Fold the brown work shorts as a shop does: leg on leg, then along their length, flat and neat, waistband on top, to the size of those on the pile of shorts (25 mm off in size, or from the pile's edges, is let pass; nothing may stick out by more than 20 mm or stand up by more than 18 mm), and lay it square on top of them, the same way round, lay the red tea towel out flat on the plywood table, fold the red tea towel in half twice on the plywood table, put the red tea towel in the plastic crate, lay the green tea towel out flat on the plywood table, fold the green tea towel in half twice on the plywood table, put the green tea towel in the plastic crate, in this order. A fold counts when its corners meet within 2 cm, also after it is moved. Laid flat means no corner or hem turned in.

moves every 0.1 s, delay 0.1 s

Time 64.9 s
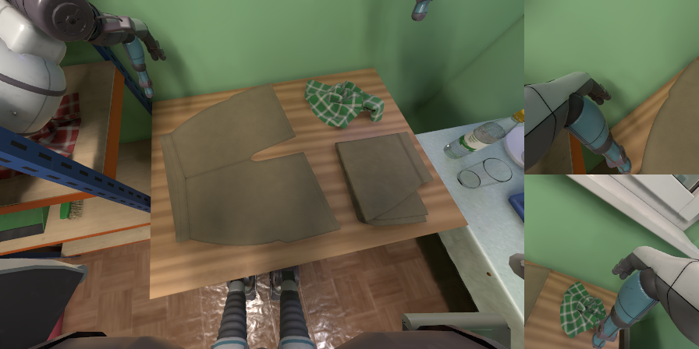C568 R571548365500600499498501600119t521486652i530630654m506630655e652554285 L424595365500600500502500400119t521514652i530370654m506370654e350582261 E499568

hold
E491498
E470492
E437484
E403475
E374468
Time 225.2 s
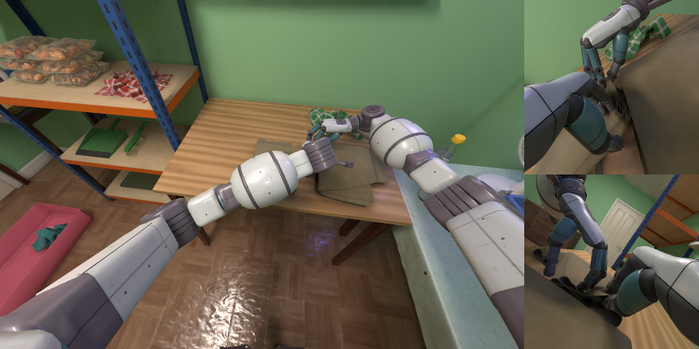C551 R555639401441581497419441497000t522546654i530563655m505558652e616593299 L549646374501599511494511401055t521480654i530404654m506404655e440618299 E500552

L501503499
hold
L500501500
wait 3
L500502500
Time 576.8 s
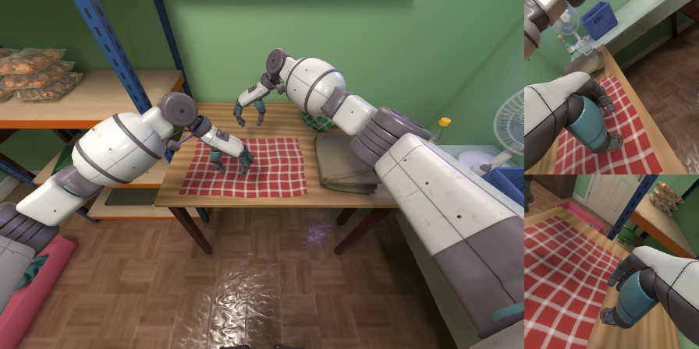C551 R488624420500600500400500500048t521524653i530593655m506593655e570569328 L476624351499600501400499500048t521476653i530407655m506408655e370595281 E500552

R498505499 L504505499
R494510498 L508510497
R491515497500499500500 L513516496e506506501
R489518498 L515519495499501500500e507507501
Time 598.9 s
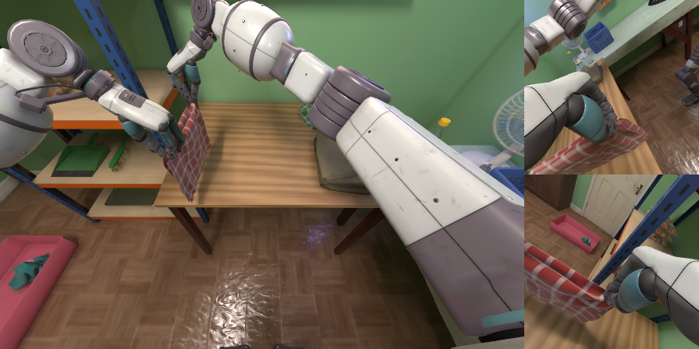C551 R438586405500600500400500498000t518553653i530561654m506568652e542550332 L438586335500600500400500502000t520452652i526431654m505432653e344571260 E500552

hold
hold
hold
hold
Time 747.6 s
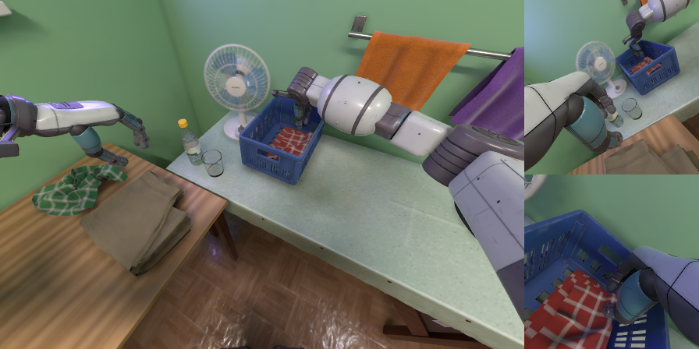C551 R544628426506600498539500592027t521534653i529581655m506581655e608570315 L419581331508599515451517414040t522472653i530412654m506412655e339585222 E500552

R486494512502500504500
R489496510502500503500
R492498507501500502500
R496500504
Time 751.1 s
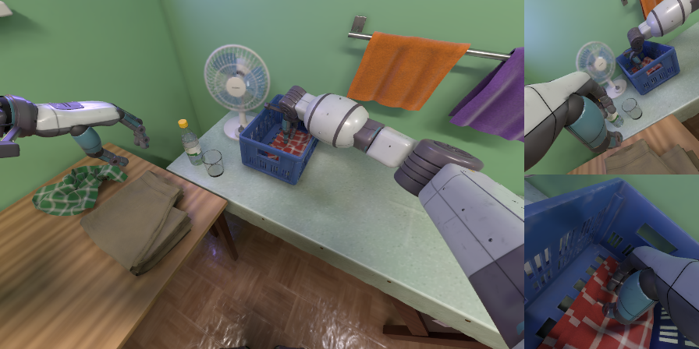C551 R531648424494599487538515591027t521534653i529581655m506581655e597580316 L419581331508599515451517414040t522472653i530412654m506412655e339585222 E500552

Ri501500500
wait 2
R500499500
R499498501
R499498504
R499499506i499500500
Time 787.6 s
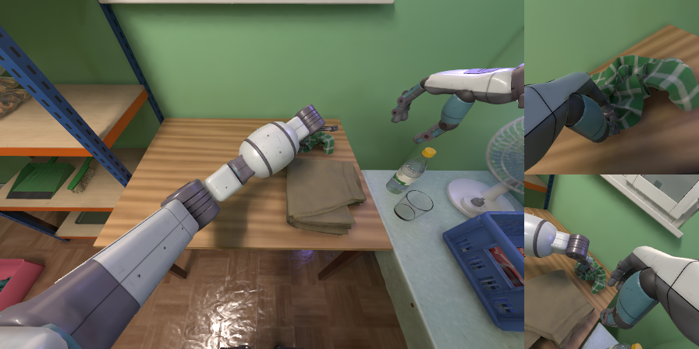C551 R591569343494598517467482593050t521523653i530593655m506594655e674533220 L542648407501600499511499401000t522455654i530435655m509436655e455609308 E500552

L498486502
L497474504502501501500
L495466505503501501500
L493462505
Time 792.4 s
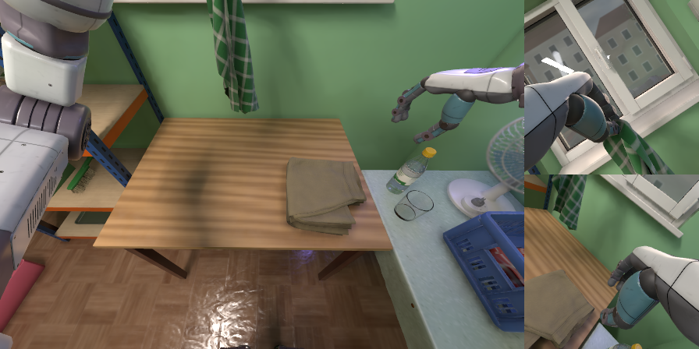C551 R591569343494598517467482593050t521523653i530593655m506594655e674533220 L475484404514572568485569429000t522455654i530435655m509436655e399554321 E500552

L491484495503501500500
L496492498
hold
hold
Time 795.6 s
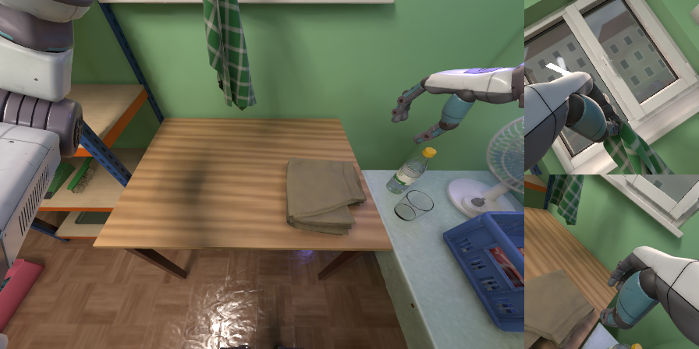C551 R591569343494598517467482593050t521523653i530593655m506594655e674533220 L471478402515570570485572432000t522455654i530435655m509436655e397552320 E500552

hold
hold
hold
hold
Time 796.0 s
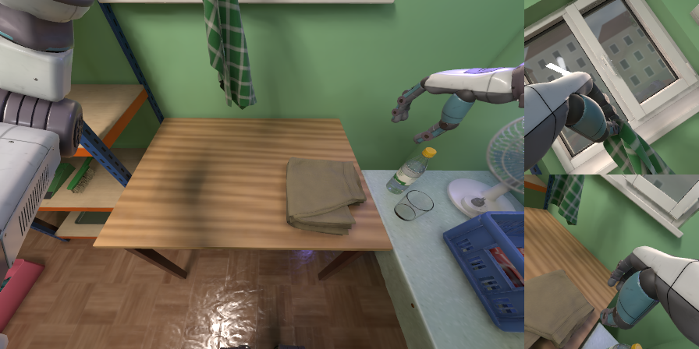C551 R591569343494598517467482593050t521523653i530593655m506594655e674533220 L471478402515570570485572432000t522455654i530435655m509436655e397552320 E500552

hold
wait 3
B498502500
B493506500
B486512499
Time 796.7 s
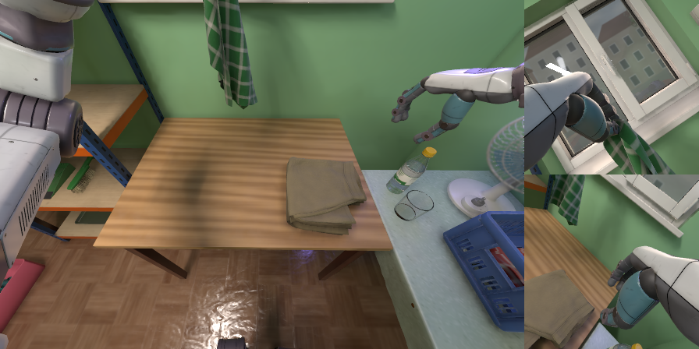C551 R591570343494598516467483593050t521523653i530593655m506594655e674533220 L471478402515570570484572432000t522455654i530435655m509436655e396552320 E500552

B480518499
B473523499
L497498496 B468527500
B463531499
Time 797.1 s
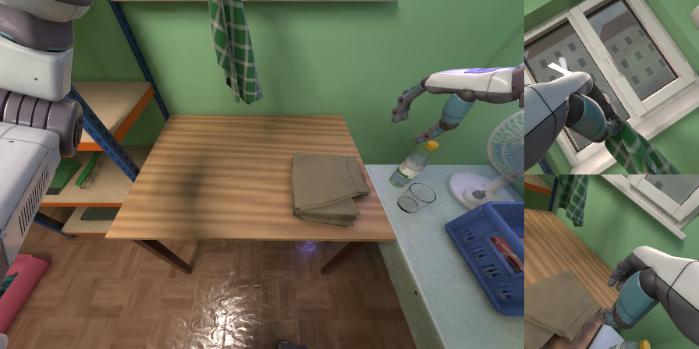C551 R591570343494598516467483593050t521523653i530593655m506594655e675533221 L471478402515570570485572432000t522455654i530435655m509436655e398552321 E500552

B460535499
B457537499
B456539499
B455539499
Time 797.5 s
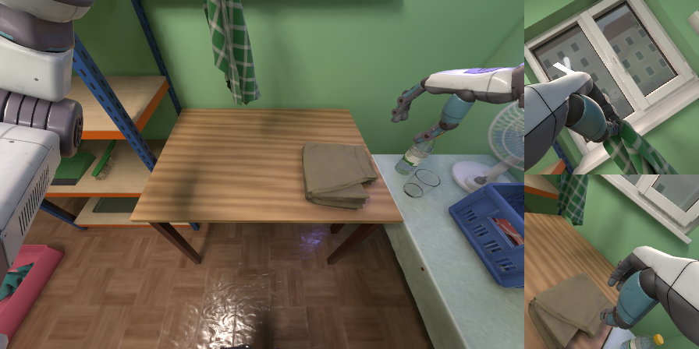C551 R591570343494598516467483593050t521523653i530593655m506594655e674533220 L471478402515570570484572432000t522455654i530435655m509436655e396552320 E500552

B456539498
B457537499
B460535499
B463531499
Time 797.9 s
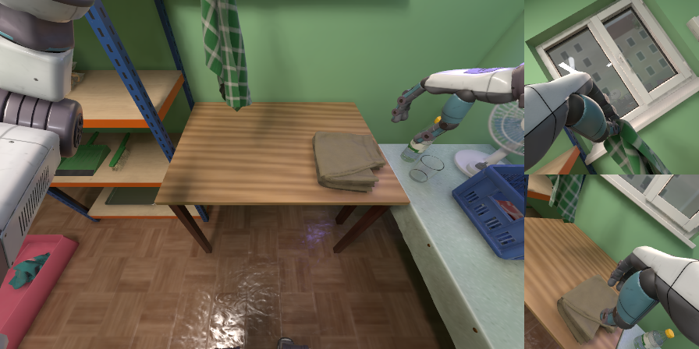C551 R591569343494598517467482593050t521523653i530593655m506594655e676533222 L471478402515570570485572432000t522455654i530435655m509436655e399552322 E500552

B468528499
B473523499
B479518500
B485513500
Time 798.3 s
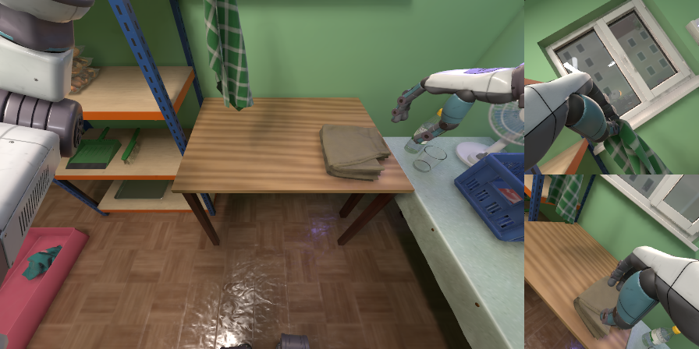C551 R591569343494598517467482593050t521523653i530593655m506594655e675533222 L471478402515570570485572432000t522455654i530435655m509436655e398552322 E500552

B492507500
hold
hold
hold
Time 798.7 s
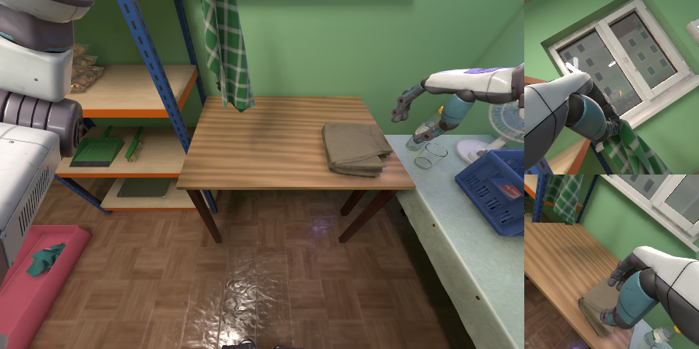C551 R591569343494598517467482593050t521523653i530593655m506594655e674533220 L471478402515570570485572432000t522455654i530435655m509436655e397552320 E500552

hold
hold
hold
hold
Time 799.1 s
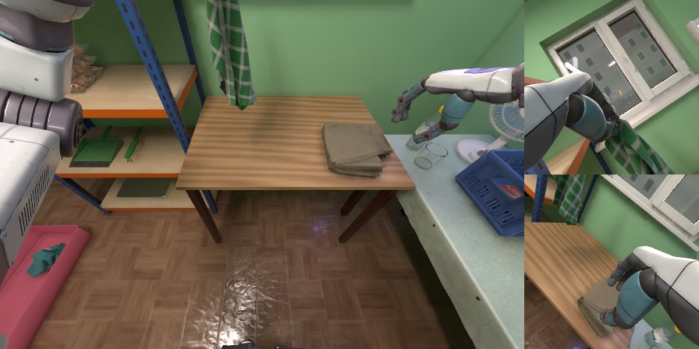C551 R591569343494598517467482593050t521523653i530593655m506594655e674533220 L471478402515570570485572432000t522455654i530435655m509436655e397552320 E500552

hold
hold
hold
hold
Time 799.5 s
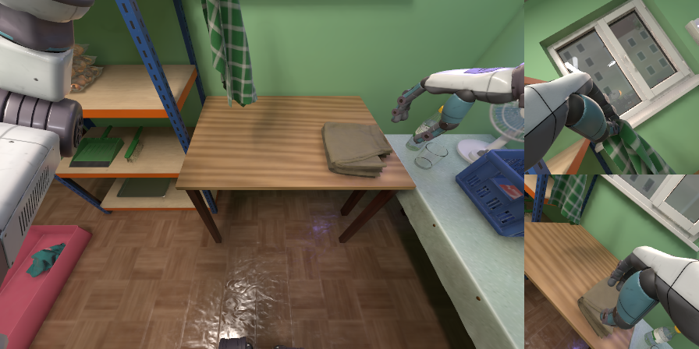C551 R591569343494598517467483593050t521523653i530593655m506594655e674533220 L471478402515570570485572432000t522455654i530435655m509436655e396552320 E500552

hold
hold
hold
hold
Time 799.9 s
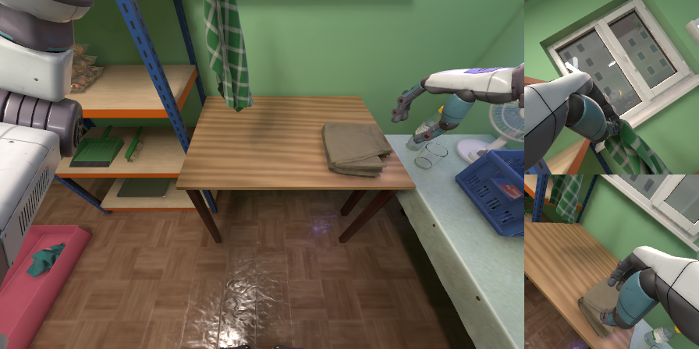C551 R591569343494598517467482593050t521523653i530593655m506594655e674533220 L471478402515570570485572432000t522455654i530435655m509436655e397552320 E500552

hold
hold
hold
hold
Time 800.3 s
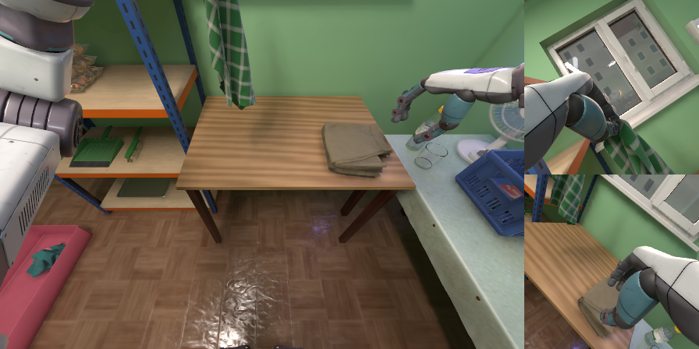C551 R591569343494598517467482593050t521523653i530593655m506594655e674533220 L471478402515570570485572432000t522455654i530435655m509436655e397552320 E500552

hold
hold
hold
hold
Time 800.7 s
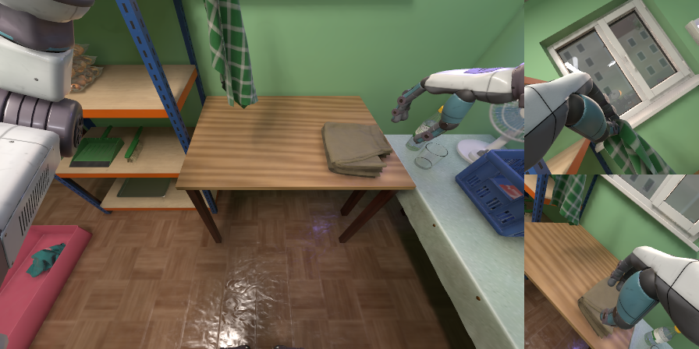C551 R591569343494598517467482593050t521523653i530593655m506594655e674533220 L471478402515570570485572432000t522455654i530435655m509436655e397552320 E500552

hold
hold
hold
hold
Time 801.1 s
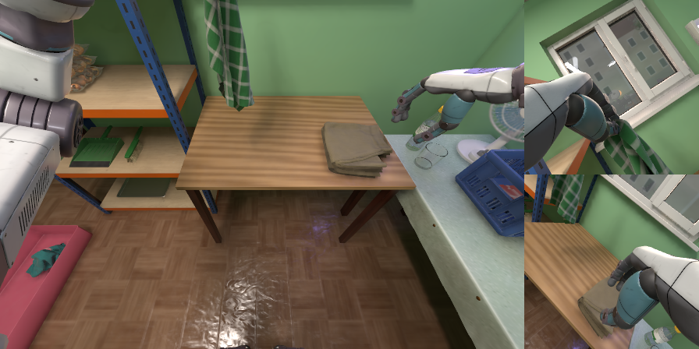C551 R591569343494598517467482593050t521523653i530593655m506594655e674533220 L471478402515570570485572432000t522455654i530435655m509436655e397552320 E500552

hold
hold
hold
hold
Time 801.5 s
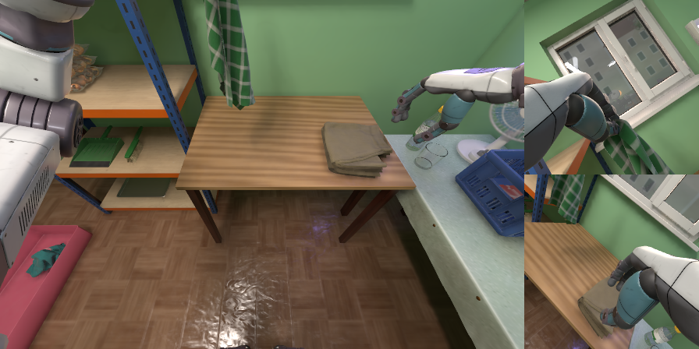C551 R591569343494598517467482593050t521523653i530593655m506594655e674533220 L471478402515570570485572432000t522455654i530435655m509436655e397552320 E500552

hold
hold
hold
hold
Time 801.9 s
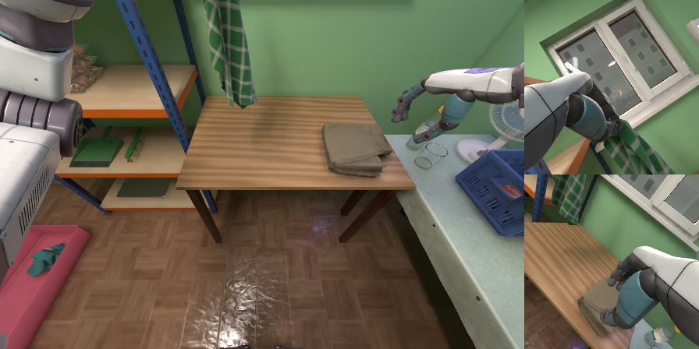C551 R591569343494598517467482593050t521523653i530593655m506594655e674533220 L471478402515570570485572432000t522455654i530435655m509436655e397552320 E500552

hold
hold
hold
hold
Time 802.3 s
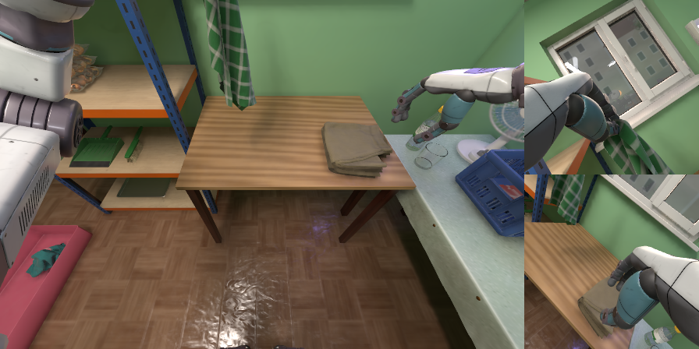C551 R591569343494598517467482593050t521523653i530593655m506594655e674533220 L471478402515570570485572432000t522455654i530435655m509436655e397552320 E500552

hold
hold
hold
hold
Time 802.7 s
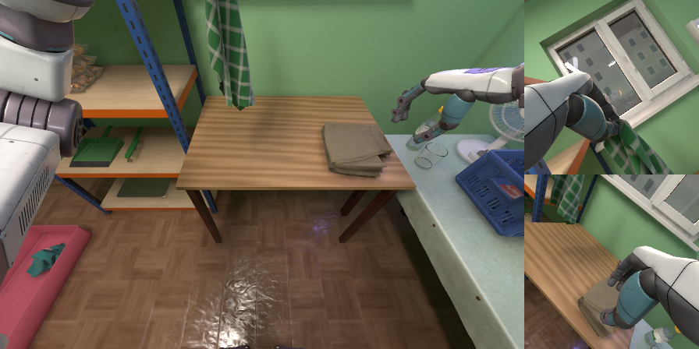C551 R591569343494598517467482593050t521523653i530593655m506594655e674533220 L471478402515570570485572432000t522455654i530435655m509436655e397552320 E500552

hold
hold
hold
hold
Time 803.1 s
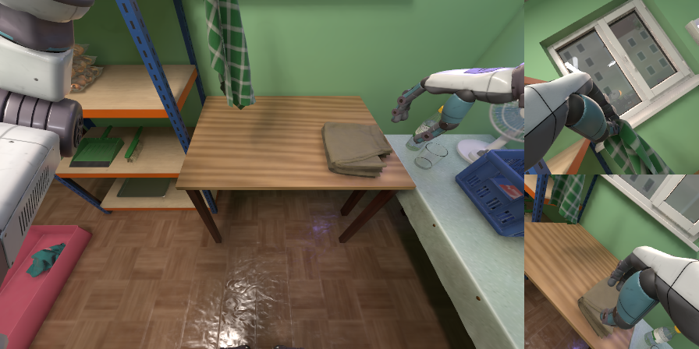C551 R591569343494598517467482593050t521523653i530593655m506594655e674533220 L471478402515570570485572432000t522455654i530435655m509436655e397552320 E500552

hold
hold
hold
hold
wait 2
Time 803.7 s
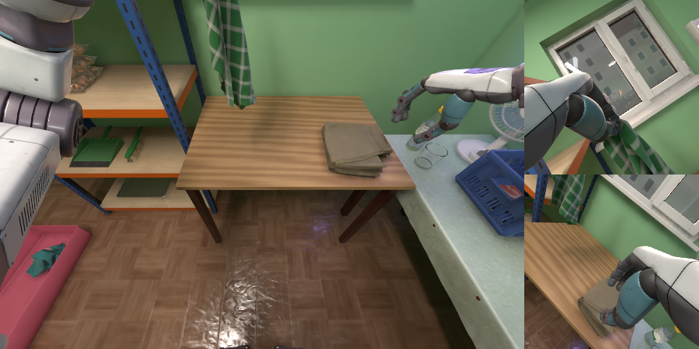C551 R591569343494598517467482593050t521523653i530593655m506594655e674533220 L471478402515570570485572432000t522455654i530435655m509436655e397552320 E500552

hold
hold
hold
hold
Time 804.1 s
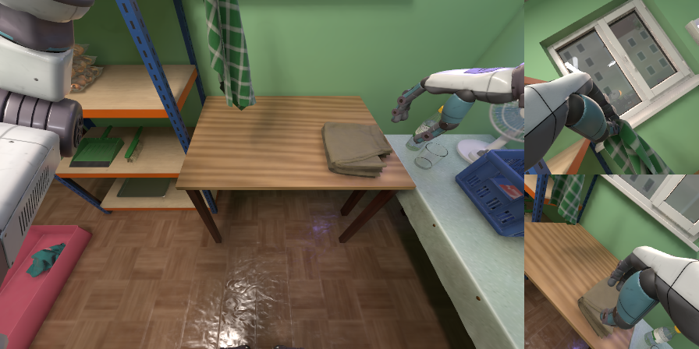C551 R591569343494598517467482593050t521523653i530593655m506594655e674533220 L471478402515570570485572432000t522455654i530435655m509436655e397552320 E500552

hold
R496500500501501503500t501502500i500498500m500499500
R491501500502502507500m500498500
R486502501504504511500
R482503502505505513500
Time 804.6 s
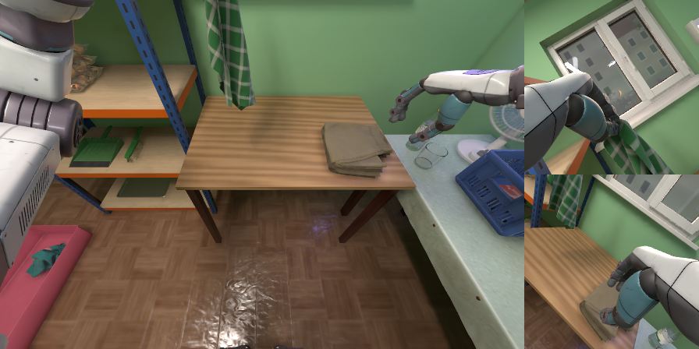C551 R589570343489598518469479593047t521524653i530591655m506592655e674533219 L471478402515570570485572432000t522455654i530435655m509436655e397552320 E500552

R479504502505505514500
R477504502505505515500
R477503503506505515500
R476504503506505515500
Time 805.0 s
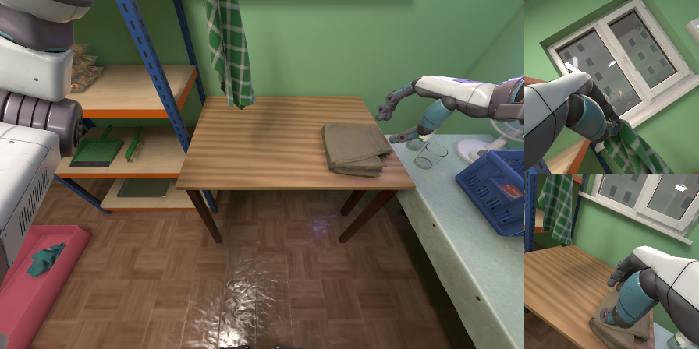C551 R579570344471592527482468593046t522525653i530591655m506592655e674532218 L471478402515570570485572432000t522455654i530435655m509436655e397552320 E500552

R474504503506505515500
R473504504505505515500
R472505504505505515500
R471505505505505515500
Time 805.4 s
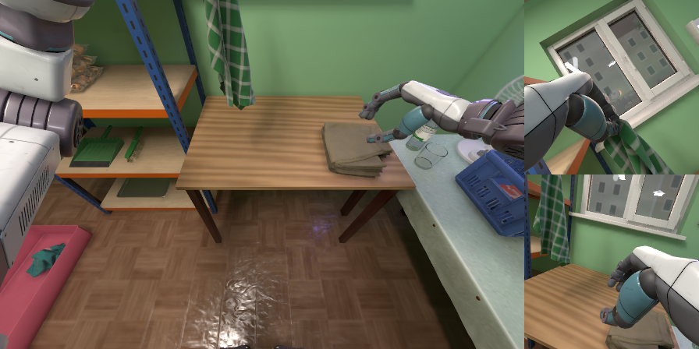C551 R568572346456582536496458591046t522525653i530591655m506592655e674534220 L471478402515570570485572432000t522455654i530435655m509436655e397552320 E500552

R469505504506505515500
R469505505506505515500
R468505505506505515500
R468504506505505515500
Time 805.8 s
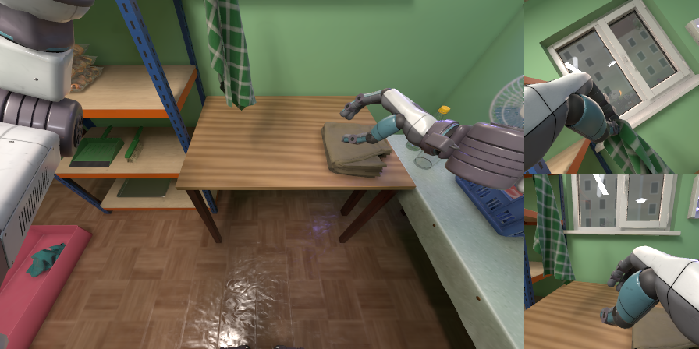C551 R555573348443569545511453587046t522525653i530591655m506592655e673540228 L471478402515570570485572432000t522455654i530435655m509436655e397552320 E500552

R467505506505505515500e491530534
R466505506506505515500e489533536
R465505505506505515500
R465505506505505515500
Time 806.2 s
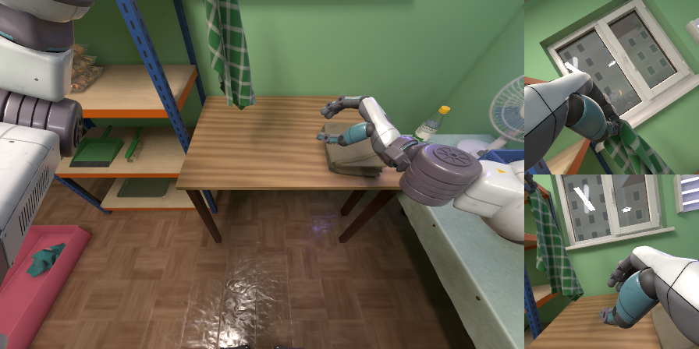C551 R541575351433552553527451582046t522525653i530591655m506592655e670552241 L471478402515570570485572432000t522455654i530435655m509436655e397552320 E500552

R463505509505505514500
R462506512505506514500e470553541
R460507515505506514500e464554542
R459507517505505514500e459555539
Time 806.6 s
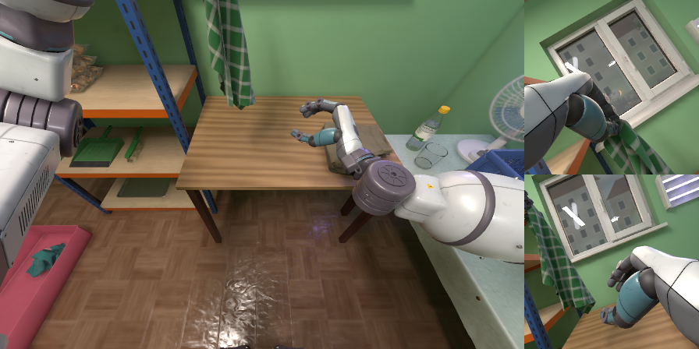C551 R526576355429534561543452577046t522525653i530591655m506592655e660571257 L471478402515570570485572432000t522455654i530435655m509436655e397552320 E500552

R458507519505505514500e453556536
R457507521506505514500e448555533
R456507522506505514500e444552531
R455508522505505514500e441549528
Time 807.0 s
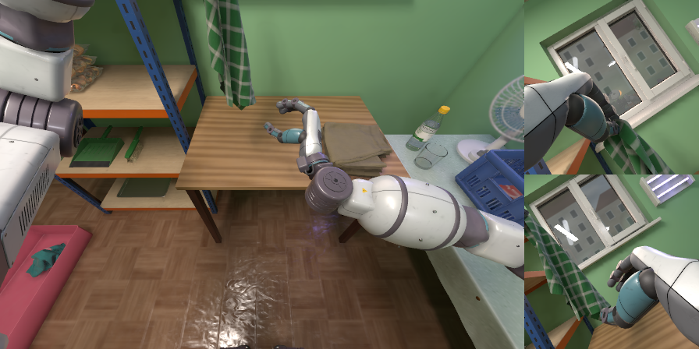C551 R508578363428515568557457570046t522525653i530591655m506592655e642593272 L471478402515570570485572432000t522455654i530435655m509436655e397552320 E500552

R458506522504505513500e441543524
R462506520504504512500e445535519
R470505516503503509500e456526514
R478503511503503507500e467517510
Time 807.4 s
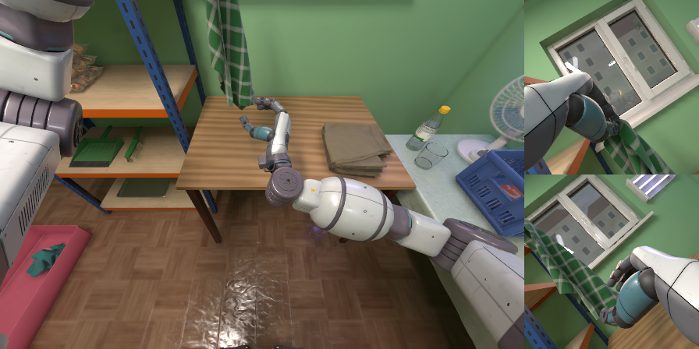C551 R492580372431499573568464564046t522525653i530591655m506592655e619610282 L471478402515570570485572432000t522455654i530435655m509436655e397552320 E500552

R489501506e482509505
R496501502
hold
hold
